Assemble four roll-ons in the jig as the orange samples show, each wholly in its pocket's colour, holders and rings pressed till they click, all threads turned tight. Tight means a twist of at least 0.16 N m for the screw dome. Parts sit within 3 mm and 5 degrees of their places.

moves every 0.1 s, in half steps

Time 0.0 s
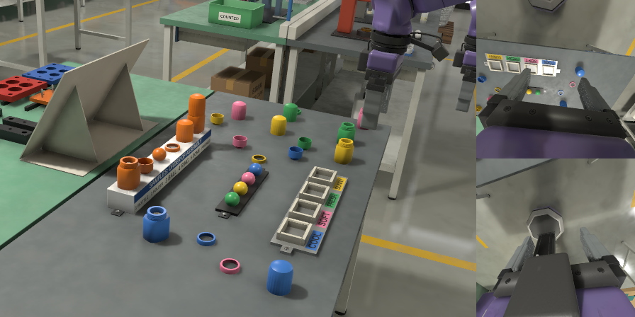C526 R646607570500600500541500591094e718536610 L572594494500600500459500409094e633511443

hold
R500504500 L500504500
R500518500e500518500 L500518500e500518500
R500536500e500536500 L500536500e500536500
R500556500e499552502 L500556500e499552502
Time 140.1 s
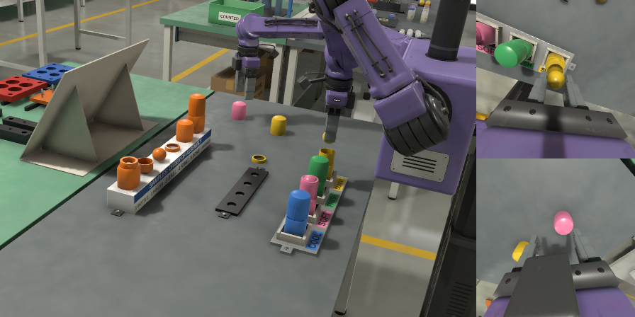C526 R518653686500600499461501592067e600590670 L572641582500600500515500599034e549540516

R486526522
R493516507
hold
R500504500
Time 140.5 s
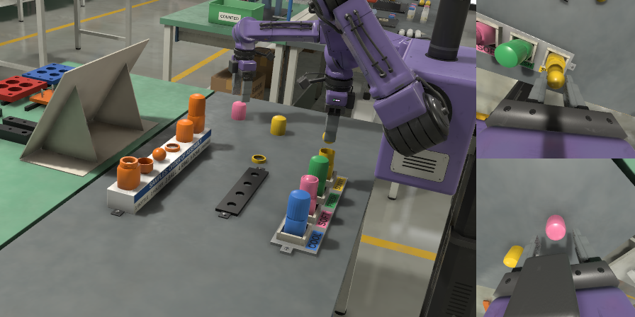C526 R516656689500600500460500592067e597592669 L572641582500600500515500599034e549540516

hold
hold
hold
L501520498
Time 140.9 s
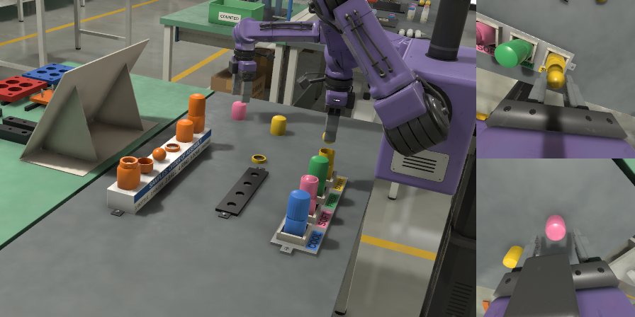C526 R516656689500600500460500592067e597592669 L572641582500600500515500599034e549540516

R500504500 L502538497
R500528500 L504550498
R500552500 L503546499
R500566500 L500534500
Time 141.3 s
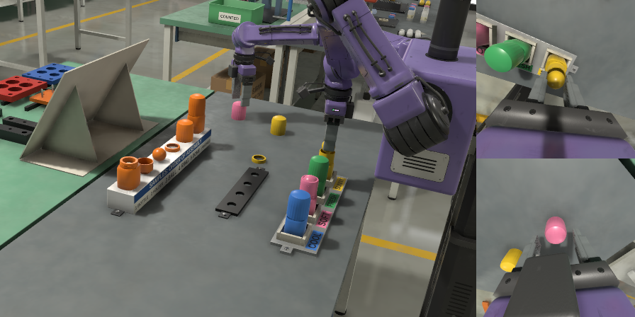C526 R516661689500600500460500592067e596593669 L572648582500600500515500599034e549542519

R500560500e493528496 L500522500
R500540500e499524497
R500520500499500502472 L500506500502500501516
L500502500
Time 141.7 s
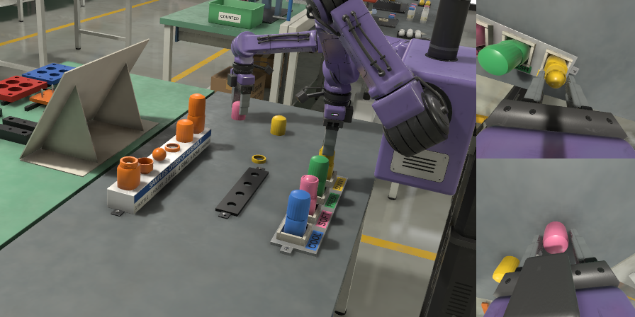C526 R516667689500600500460500592046e596597668 L572651582500600500515500599050e549543521

R500502500
hold
R500498496 L498494499
R505478482500500500491 L497468498
R510458459500496500500 L491438492
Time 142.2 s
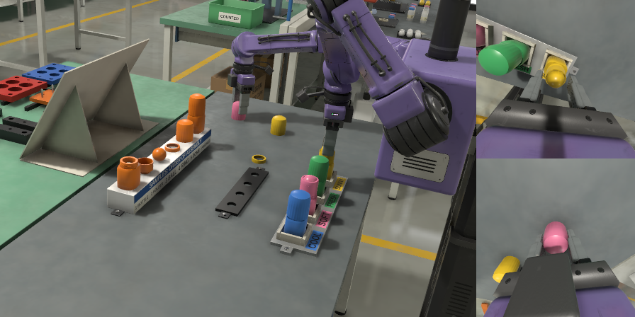C526 R516667689500600500460500592046e596597668 L572650582500600500515500599050e549542520

R520444425500480500500 L468422468
R528446394500458500500 L441422440500500500530
R533456371501434498500 L415442417e466492376
R535464361501416498500 L400460404498500499500e463504369
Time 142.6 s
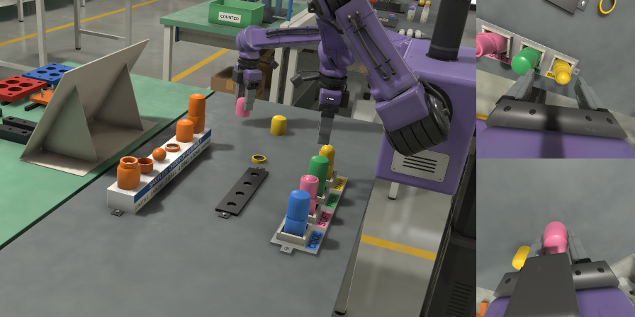C526 R520659675499600500445499583046e603592672 L565638575500600501515499599080e547538506

R537468357499406497500 L393476400e466516368
R537468357498402499500 L390484398
R540470357498400499500e508496503 L391488396
R538470356498400499500e498496499 L392488395
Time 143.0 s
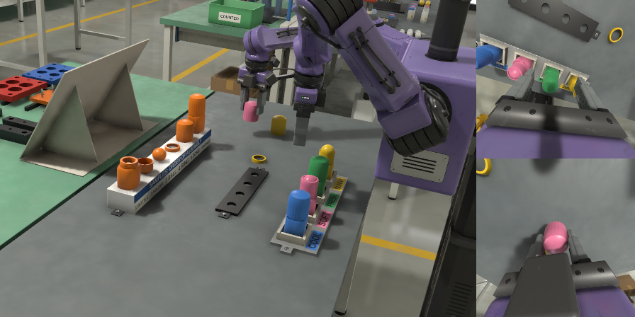C526 R525654653499600500411499545046e606590673 L548634560500600501515499599080e542542484

R538470356498398499500e487498494 L389488395
R535470356498398499500e476498489 L389488395
R537470357500398500500e468494484 L389490395
R537470357500400500500e457494477 L389490395
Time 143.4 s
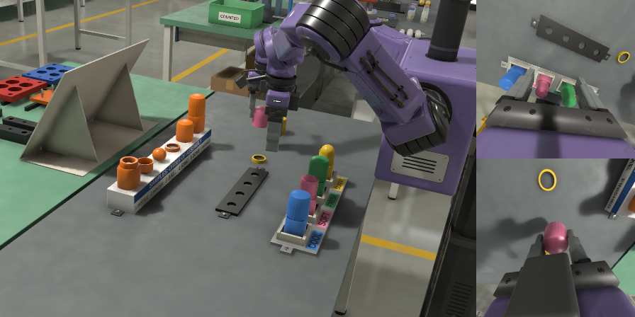C526 R531649630499600500400499492046e604589672 L530632544501600501515499599080e541548465

R537470357500400500500e451494473 L389490395
R537470357498400499500e442494465 L391490396
R537470357498400499500e436494459 L393492400
R537472357498400499500e434496455 L400498407
